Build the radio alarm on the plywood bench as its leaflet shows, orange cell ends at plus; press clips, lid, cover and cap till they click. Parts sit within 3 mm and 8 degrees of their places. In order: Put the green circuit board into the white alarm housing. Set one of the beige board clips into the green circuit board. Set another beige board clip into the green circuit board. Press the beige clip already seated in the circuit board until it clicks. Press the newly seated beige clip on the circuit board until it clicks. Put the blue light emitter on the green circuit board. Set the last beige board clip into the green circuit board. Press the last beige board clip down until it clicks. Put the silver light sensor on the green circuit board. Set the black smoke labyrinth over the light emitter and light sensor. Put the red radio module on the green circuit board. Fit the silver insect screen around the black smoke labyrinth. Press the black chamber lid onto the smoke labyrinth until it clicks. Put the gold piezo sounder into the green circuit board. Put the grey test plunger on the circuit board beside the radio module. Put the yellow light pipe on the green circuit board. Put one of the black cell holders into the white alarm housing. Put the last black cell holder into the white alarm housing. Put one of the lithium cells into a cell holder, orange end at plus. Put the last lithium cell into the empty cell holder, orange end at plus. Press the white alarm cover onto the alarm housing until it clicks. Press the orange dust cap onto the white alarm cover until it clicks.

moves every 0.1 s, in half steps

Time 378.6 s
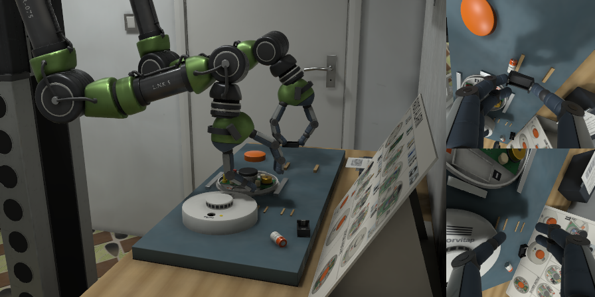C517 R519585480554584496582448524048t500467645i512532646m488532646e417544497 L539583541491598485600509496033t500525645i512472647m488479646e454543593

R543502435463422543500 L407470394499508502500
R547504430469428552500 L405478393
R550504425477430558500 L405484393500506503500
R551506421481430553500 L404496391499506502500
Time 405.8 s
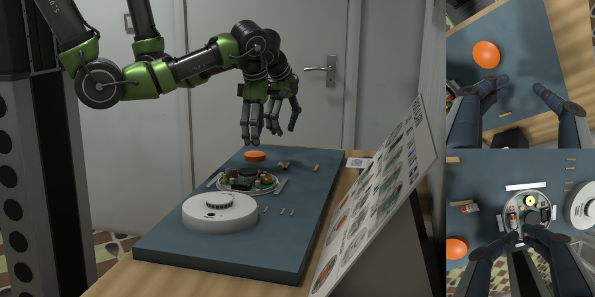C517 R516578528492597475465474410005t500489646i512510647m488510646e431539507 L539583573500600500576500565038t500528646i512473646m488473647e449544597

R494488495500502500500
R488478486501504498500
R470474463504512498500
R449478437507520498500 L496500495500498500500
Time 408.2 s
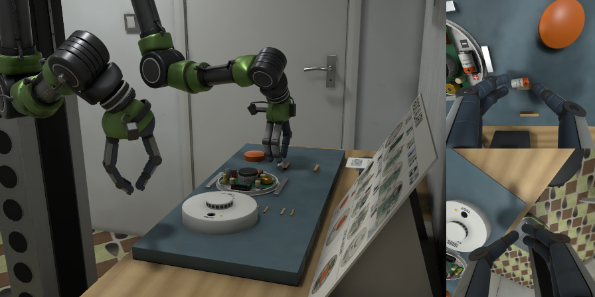C517 R457577454500600500406500465005t500489646i512510647m488510646e388544512 L533594546499600494550506586038t500528646i512473646m488473647e456541587

hold
hold
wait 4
L499510502
L499520502
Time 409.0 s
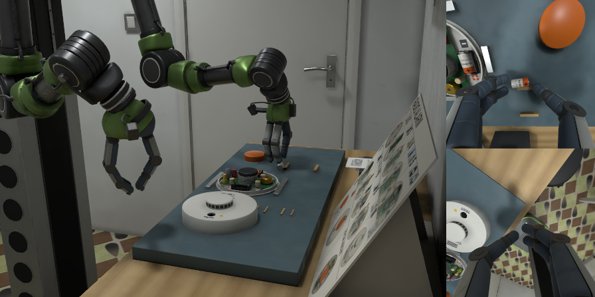C517 R457577454500600500406500465005t500489646i512510647m488510646e388544512 L533594546499600494550506586038t500528646i512473646m488473647e456541587

L499528502
L499528502
hold
L497510500
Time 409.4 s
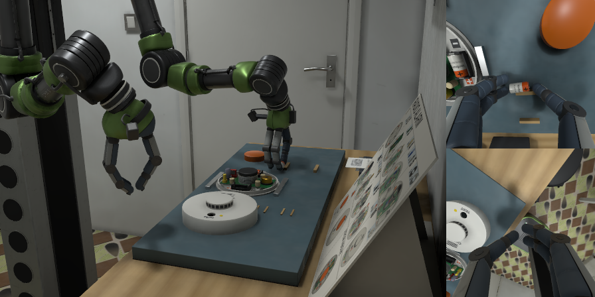C517 R457577454500600500406500465005t500489646i512510647m488510646e388544512 L533598546499600494550506586038t500528646i512473646m488473647e456541587

hold
Lt500496500i500504500m500504500
Lt500492500i500507500m500507500
Lt500496499i500502499m500503499
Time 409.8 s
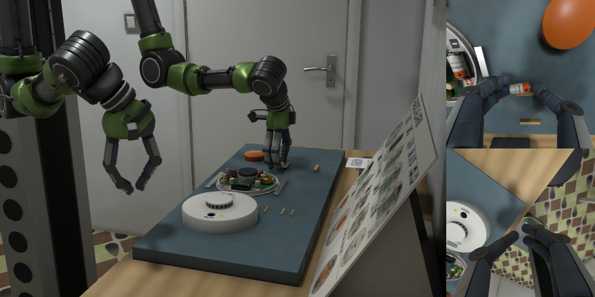C517 R457577454500600500406500465005t500489646i512510647m488510646e388544512 L533599546499600494550506586030t500524646i512477646m488476647e456542587

Lt500497500i500502500m500503500
Lt500501500i500504500m500500499
Li500504501m500500501
Li500504500
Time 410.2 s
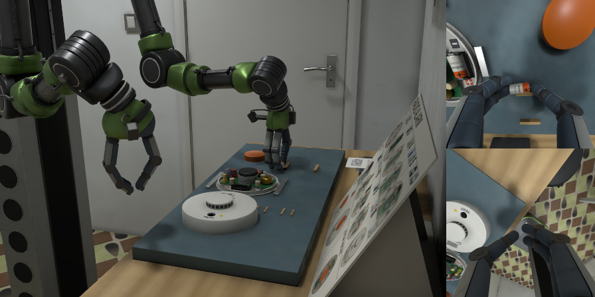C517 R457577454500600500406500465005t500489646i512510647m488510646e388544512 L533599546499600494550506586030t500525646i512480647m488475647e456542587

Lt500498500i500499500m500501500
Lt500493498i500502499m500505498
Lt500492498i500504499m500506498
Li500504499
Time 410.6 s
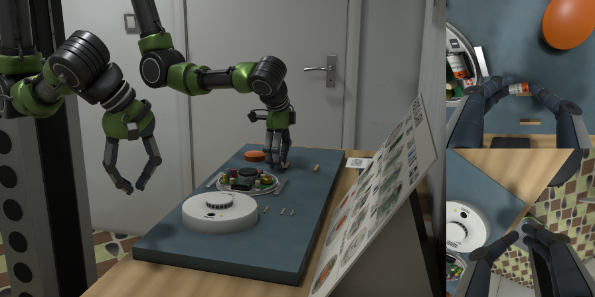C517 R457577454500600500406500465005t500489646i512510647m488510646e388544512 L533599546499600494550506586026t500522645i512483646m488475647e456542587

Lm500507498
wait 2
L500488500499488502500
L501478498499472502500
L504474495498448499500
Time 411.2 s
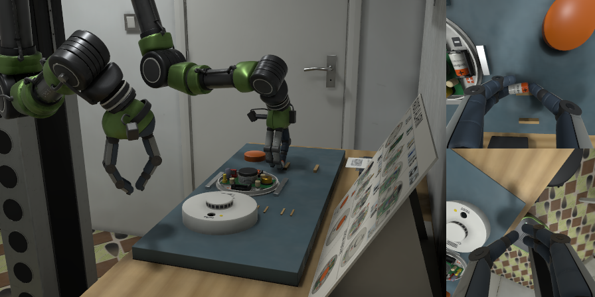C517 R457577454500600500406500465005t500489646i512510647m488510646e388544512 L533598545499600493546507589025t500522645i512484645m488475647e457541586

L503478492497430498500
L503484492486422489500
L502490494475420479500
L501492496465422474500
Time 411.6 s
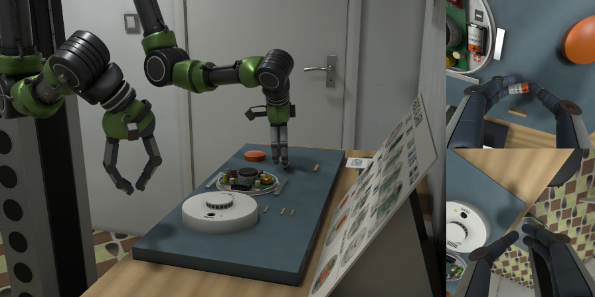C517 R457577453500600500406500465005t500489646i512510647m488510646e388544512 L534595544507599488510511599025t500522645i512484645m488475647e459540585

R498498503 L501494496462420474500
L500496497458420479500
L501496496459418485500
L502498494460416490500
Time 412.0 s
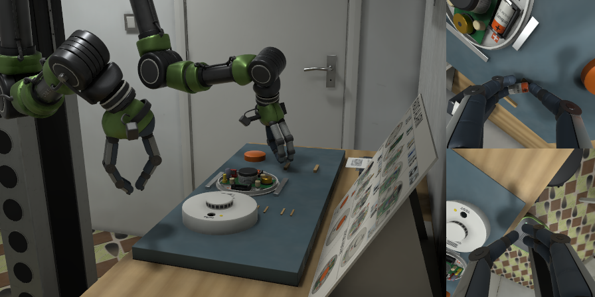C517 R457577454500600500406500465005t500489646i512510647m488510646e388544512 L535594543527593475472532591025t500522645i512484645m488475647e454543590

L502498494461414496500
L503498492464412501500
L502498494467412508500
L502498494470412513500
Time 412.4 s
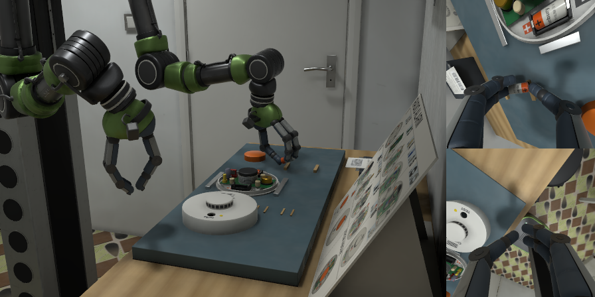C517 R457577454500600500406500465005t500489646i512510647m488510646e388544512 L536594541540588473437548561025t500522645i512484645m488475647e452543592

L502498494472412517500
L503500492476412522500
L504500491480414527500
L506500492483414532500
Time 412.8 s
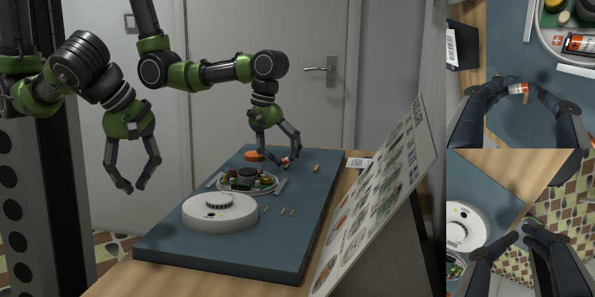C517 R457577454500600500406500465005t500489646i512510647m488510646e388544512 L536594540542589481413545519025t500522645i512484645m488475647e455543592

L507498490487416538500
L506498492492416541500
L508498489497418545500
L508498489504420548500
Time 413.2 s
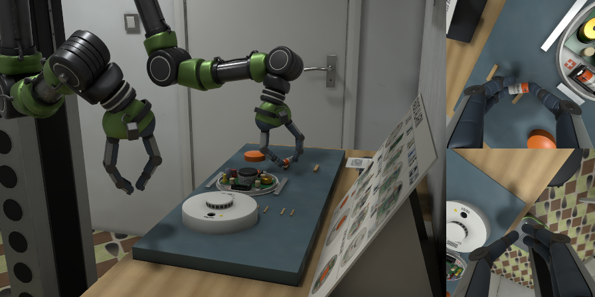C517 R457577454500600500406500465005t500489646i512510647m488510646e388544512 L538594539529595493407526476025t500522645i512484645m488475647e462540588

L510500490510422550500
L508500489509420542500
L508500489506416529500
L506500489502412517500
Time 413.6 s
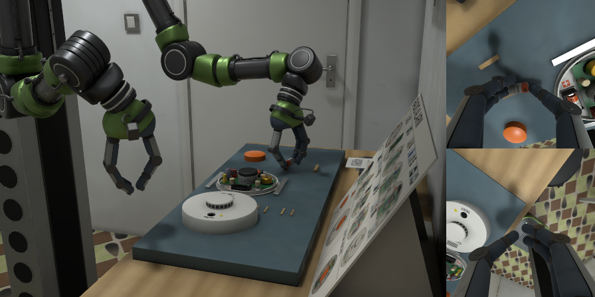C517 R457577454500600500406500465005t500489646i512510647m488510646e388544512 L539595537507600505421508439025t500522645i512484645m488475647e472536584

L504500491500408507500
L504500491499406502500
L504502491497406500500
L504504491498406499500
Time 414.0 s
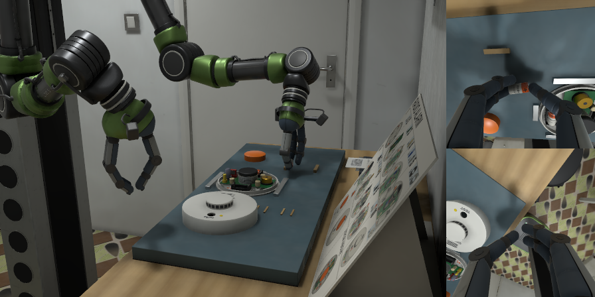C517 R457577454500600500406500465005t500489646i512510647m488510646e387544512 L540595535500600507459507409025t500522645i512484645m488475647e469537586

L504504491498406499500
L504504491500406500500
L506504492498406499500
L506506492498410499500
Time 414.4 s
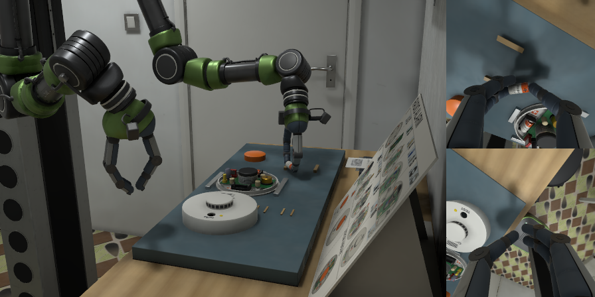C517 R457577454500600500406500465005t500489646i512510647m488510646e388544512 L541596534497600507508507401025t500522645i512484645m488475647e464539588

L504508491498416499500
L503510492498436499500
L501512496498456499500
L501510498
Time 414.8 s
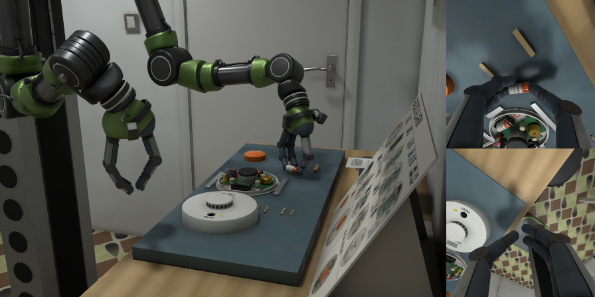C517 R457577454500600500406500465005t500489646i512510647m488510646e388544512 L542598533495600504545506411025t500522645i512484645m488475647e461540588

Lt500496499m500506499
L497502500501496498500t500499500m500502500
Lt500501500i500499500m500499500
Lt500502500i500498500m500498500
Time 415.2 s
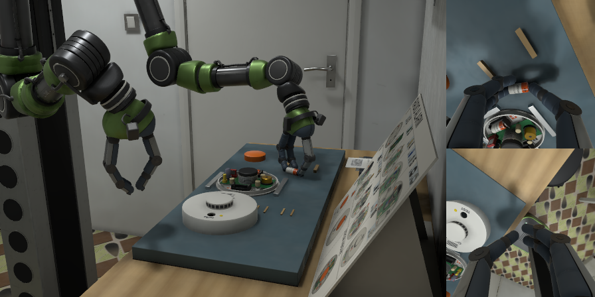C517 R457577454500600500406500465005t500489646i512510647m488510646e388544512 L542599532495600504549506413026t500522645i512484645m488474647e461541588

Lt500503500i500496500m500497500
Lt500504500i500495500m500496500
Li500493501m500498500
Lt500503500i500493501m500501500
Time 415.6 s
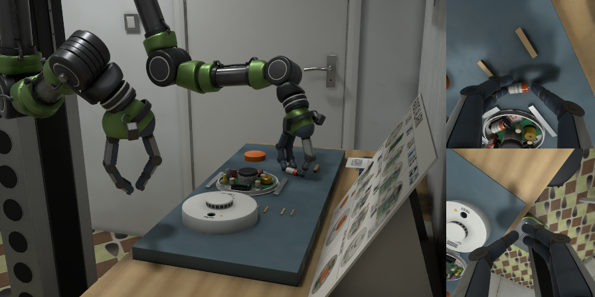C517 R457577454500600500406500465005t500489646i512510647m488510646e388544512 L542599532495600505549506413034t500526645i512479646m488471647e461541588

hold
hold
Li500498500
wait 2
L499496502500518500500
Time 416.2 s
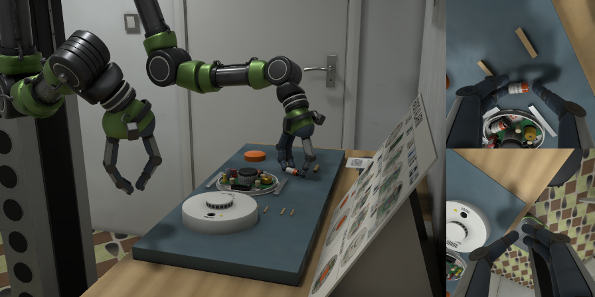C517 R457577454500600500406500465005t500489646i512510647m488510646e388544512 L542599532495600505549506413038t500528645i512473646m488473647e461541588

L499494502500540500500
L499490502498564499500
L497488500498580499500
L497486500497590500500
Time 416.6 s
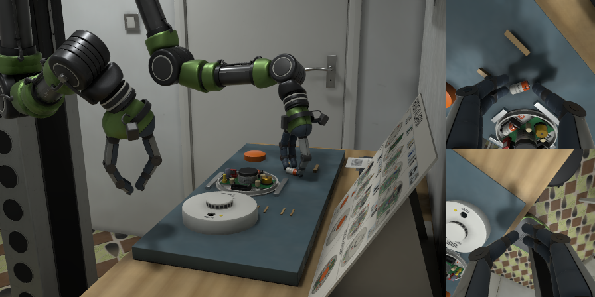C517 R457577454500600500406500465005t500489646i512510647m488510646e388544512 L542598532497600506525506403038t500528645i512473646m488473647e463540588

L497486500497596500500
L497486500497598500500
L497486500497598500500t500496500i500504500m500505499
L497486500497598500500m500506499
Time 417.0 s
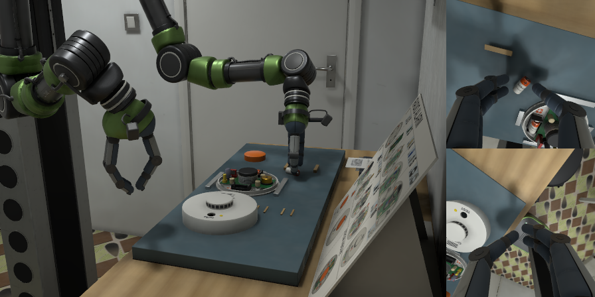C517 R457577454500600500406500465005t500489646i512510647m488510646e388544512 L541596532500600505474505404036t500527645i512474646m488473647e469537586

L497486500499598502500t500496500i500504500
L497486500499598502500t500496500i500504500m500504500
L497488500498596499500t500498500i500501500m500501500
L494488501495592486500t500495498i500504499m500504499
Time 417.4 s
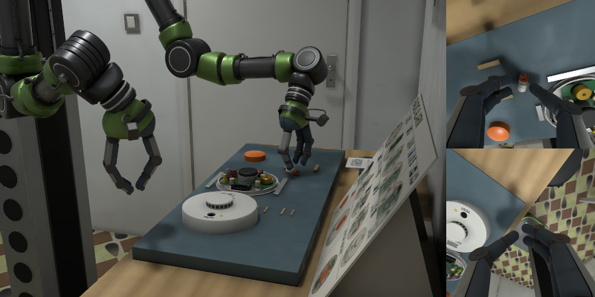C517 R457577454500600500406500465005t500489646i512510647m488510646e387544512 L541594532503600504430505429026t500522645i512478646m488479646e475534582

L493488502491586471500t500499500i500501500m500501500
L490488503491582458500t500497500i500503500m500502500
L489490504491580451500t500501501i500500501m500499501
L490490503493580450500t500497499i500503499m500503499
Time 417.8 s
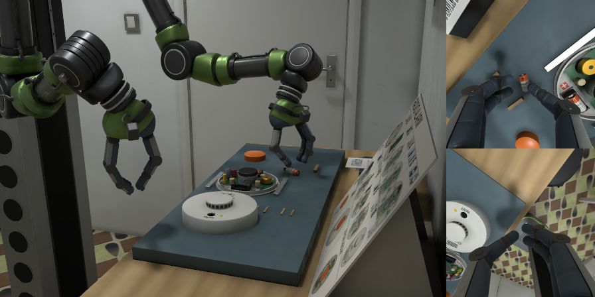C517 R457577454500600500406500465005t500489646i512510647m488510646e387544512 L541593532517598496409515461022t500520645i512480646m488481646e470536584

L492492504499582452500t500501500i500500501m500500501
L495492504503584455500
L496492502511588458500t500502501i500499501m500499501
L496492502516588462500
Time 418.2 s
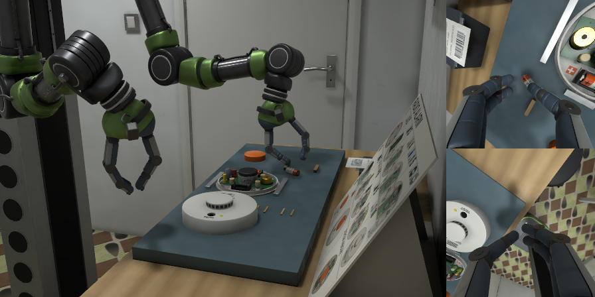C517 R457577454500600500406500465005t500489646i512510647m488510646e388544512 L541591533539590481409541508023t500520645i512480647m488480647e462540587

L496494502519590467500
L496494502525590473500
L498494503528590479500
L496494502534590485500
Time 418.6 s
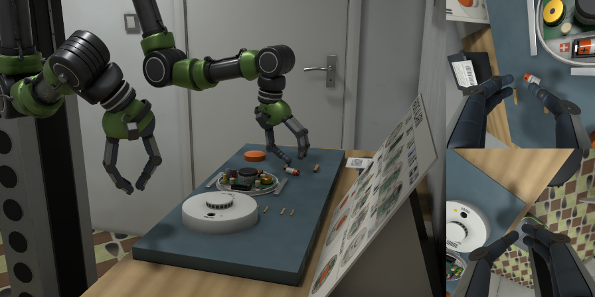C517 R457577454500600500406500465005t500489646i512510647m488510646e388544512 L541590532541586471431550552024t500521645i512480647m488480647e458541587

L499494502536590489500
L500494500541588495500
L498494499543588499500
L498494499547586507500
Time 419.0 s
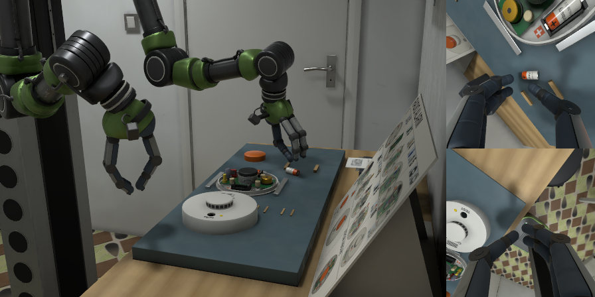C517 R457577454500600500406500465005t500489646i512510647m488510646e388544512 L540590532531591471467539586024t500521645i512480647m488480647e460540585

L498494499548584513500
L501496498549580521500
L501496498550578527500
L501498498543578527500
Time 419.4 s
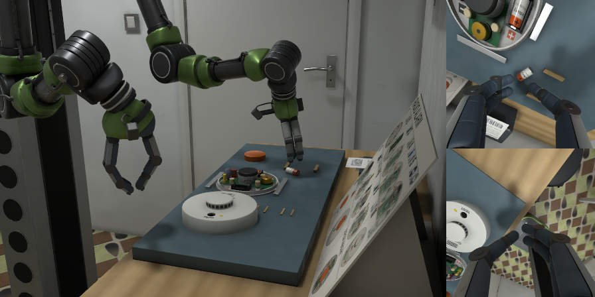C517 R457577454500600500406500465005t500489646i512510647m488510646e388544512 L540590532513598486506514599023t500521645i512480647m488480647e466537578

L498502499536582522500
L497508500523586512500
L496514502514588505500
L498520503506574502500
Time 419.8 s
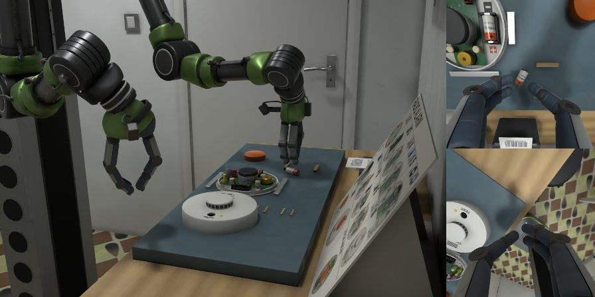C517 R457577454500600500406500465005t500489646i512510647m488510646e387544512 L540591532500600499548501588023t500521645i512480647m488480647e467535575

L498524503503556500500
L499520502500534500500
hold
hold
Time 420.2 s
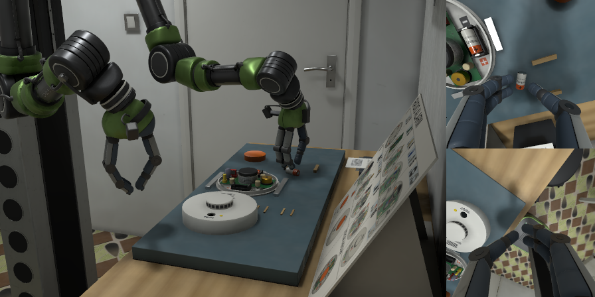C517 R457577454500600500406500465005t500489646i512510647m488510646e388544512 L540594532499600500568500573023t500521645i512480647m488480647e464537577

hold
hold
L499508502498502499500
L499518502500504497500
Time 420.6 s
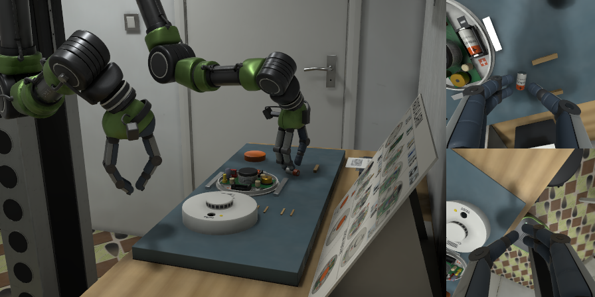C517 R457577454500600500406500465005t500489646i512510647m488510646e388544512 L540595532500600500569501573023t500521645i512480647m488480647e464537577

L500524503501506498500
L500524503500506500500
L500518503
hold
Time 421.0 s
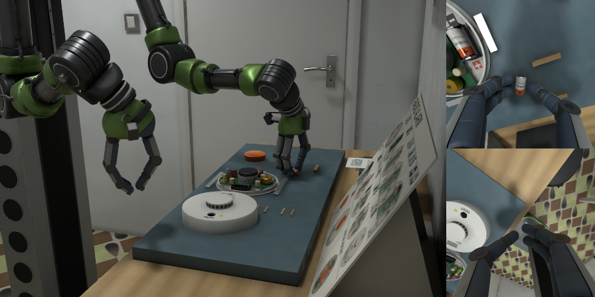C517 R457577454500600500406500465005t500489646i512510647m488510646e388544512 L540599532500600500571500571023t500521645i512480647m488480647e464537577

hold
Lt500496500i500505499m500505499
Lt500495500i500506499m500506499
Lt500495500i500506500m500506500
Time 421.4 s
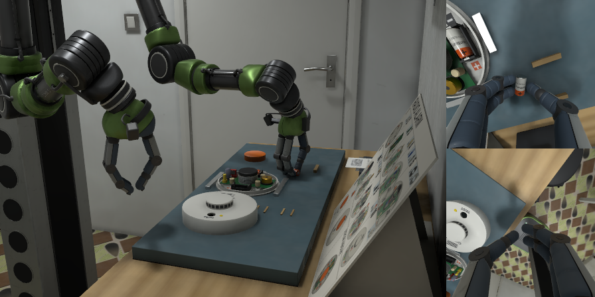C517 R457577454500600500406500465005t500489646i512510647m488510646e388544512 L540599532500600500571500571016t500517645i512484646m488485646e464537578

Lt500495500i500505500m500505500
Lt500499500i500501500m500501500
Lt500497499i500502499m500502499
Lt500494497i500504498m500504498
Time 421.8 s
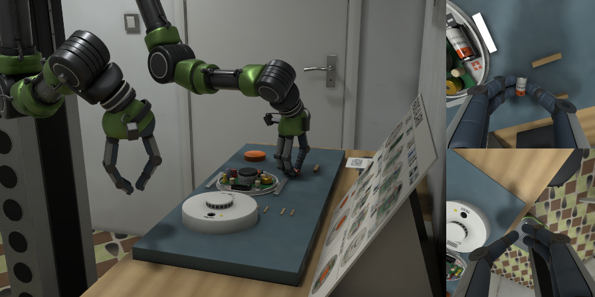C517 R457577454500600500406500465005t500489646i512510647m488510646e388544512 L540599532500600500571500571013t500516646i512486647m488486647e464537578

hold
Lt500493497i500505498m500505498
Lt500494498
Lm500506498
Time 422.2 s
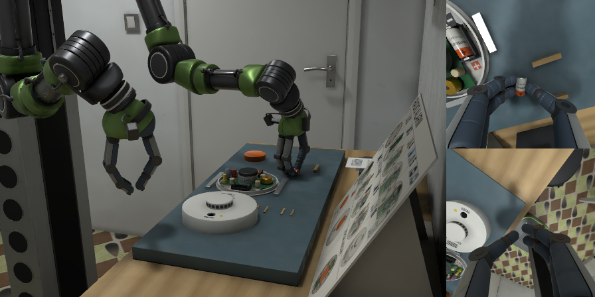C517 R457577454500600500406500465005t500489646i512510647m488510646e388544512 L540599532500600500571500571012t500515645i512486646m488486646e464537578

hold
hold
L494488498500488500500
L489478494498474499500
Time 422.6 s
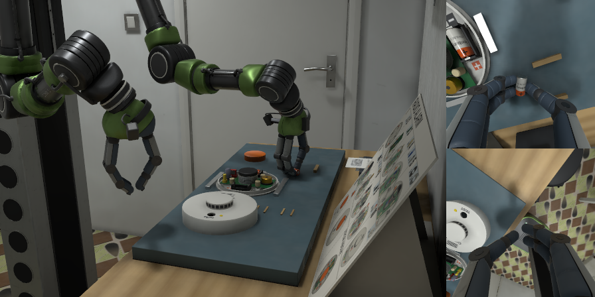C517 R457577454500600500406500465005t500489646i512510647m488510646e388544512 L540598532500600500569500572012t500515645i512486646m488486646e464537577

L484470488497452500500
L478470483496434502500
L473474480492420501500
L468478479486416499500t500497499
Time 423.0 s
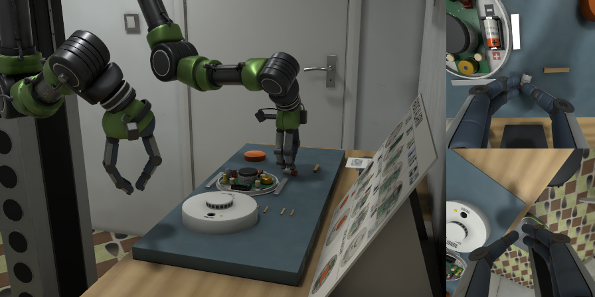C517 R457577454500600500406500465005t500489646i512510647m488510646e388544512 L537594529500600496541503591002t500510643i512490645m488491645e466535575

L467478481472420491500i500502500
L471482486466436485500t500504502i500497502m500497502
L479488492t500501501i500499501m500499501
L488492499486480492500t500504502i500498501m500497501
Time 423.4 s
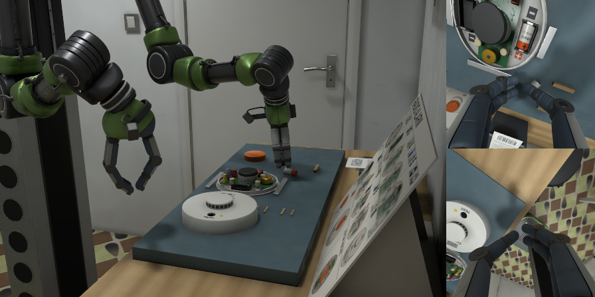C517 R457577454500600500406500465005t500489646i512510647m488510646e388544512 L533592527510598483511516598004t500511644i512489646m488490646e463537577

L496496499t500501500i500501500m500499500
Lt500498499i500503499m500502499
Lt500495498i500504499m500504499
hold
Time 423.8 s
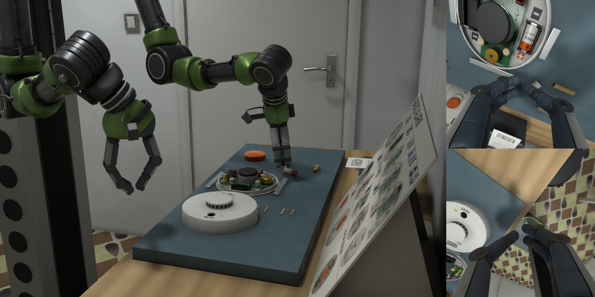C517 R457577454500600500406500465005t500489646i512510647m488510646e388544512 L533592526511598482509517598000t500509643i512492645m488492645e462538578

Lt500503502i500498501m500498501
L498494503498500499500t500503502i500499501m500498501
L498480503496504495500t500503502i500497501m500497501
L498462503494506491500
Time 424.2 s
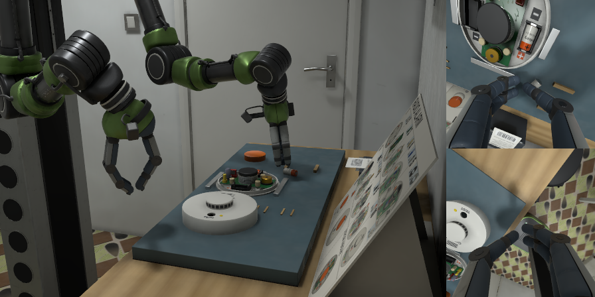C517 R457577454500600500406500465005t500489646i512510647m488510646e388544512 L533590526512598481510517598004t500512645i512490646m488490646e462538578

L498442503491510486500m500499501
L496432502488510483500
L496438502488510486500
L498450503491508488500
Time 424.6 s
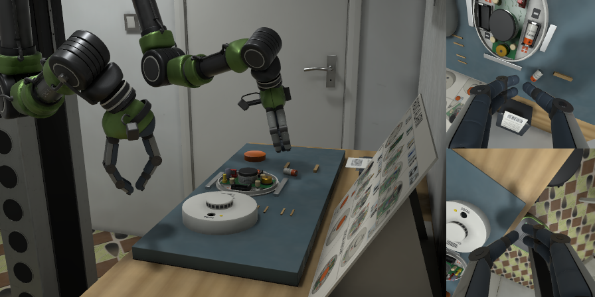C517 R457577454500600500406500465005t500489646i512510647m488510646e388544512 L533581526518595475516522596006t500512645i512489646m488489647e458540581

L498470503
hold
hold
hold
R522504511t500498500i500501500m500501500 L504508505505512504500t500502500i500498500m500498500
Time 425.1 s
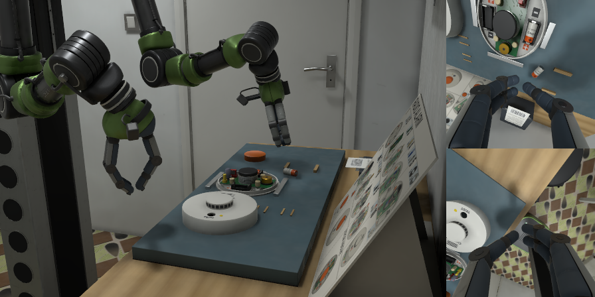C517 R457577454500600500406500465005t500489646i512510647m488510646e388544512 L533578526520594474518523596006t500512645i512489646m488489647e457540582

R548508523t500490500i500510500m500510500 L510520510512524507500t500509500i500491500m500491500
R580516537t500482500i500518500m500518500 L519536514523540512500
R603522546500502500500t500476500i500524500m500524500 L525548516531550515500
R618526553 L529558519535556516500
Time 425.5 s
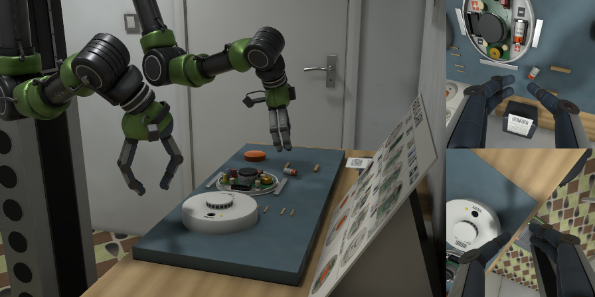C517 R467579458499600500406499465036t500472646i512526647m488526647e389545508 L535583528511597480533515593021t500520645i512482646m488481647e460539580

R624528554 L529562519538558513500
R623532556500502497500 L521558518533550509500
R617532554t500499500 L515550514525538506500
R597532547 L506534509
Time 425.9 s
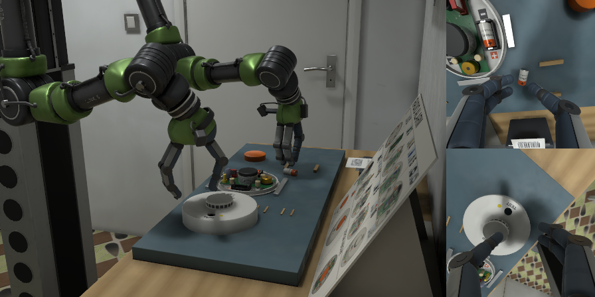C517 R486584466499600500406499466057t500462646i512536647m488536646e395546501 L539592531501600496557503582023t500521645i512481646m488480647e464537577

R575530536 L502518504507512500500
R547522525
hold
hold
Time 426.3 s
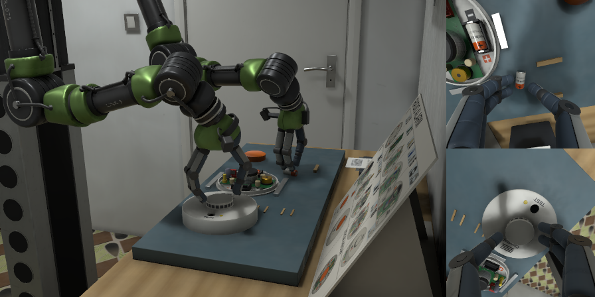C517 R495588470499600500406499466057t500462646i512536647m488536646e400546498 L539595531500600500561500579023t500521645i512481646m488480647e465536576

L498498503
hold
hold
R498504503500502497500 L498508503
R496508505500504497500 L496516502500498500500
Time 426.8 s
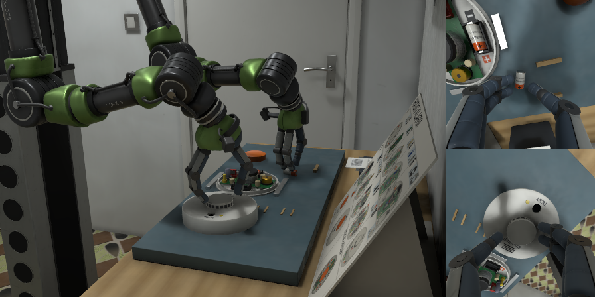C517 R496588470500600500406500467057t500462646i512536647m488536646e400546498 L539595531500600500561500579023t500521645i512481646m488480647e464536576

R495514506 L496522502
R496518505 L496522502
R498516503 L496516502
hold
